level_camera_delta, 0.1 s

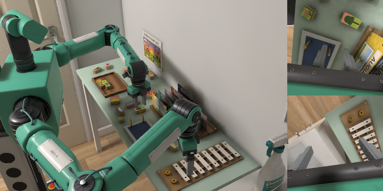R 97 784 736, 0 100 0, -15 0 99, 110. L -71 899 1229, 0 100 0, 80 0 59, 37. Base. Camera 1004, -3 57 82, 100 6 0

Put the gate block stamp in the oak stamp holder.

R500500500 L534501448500498500500 B500500500
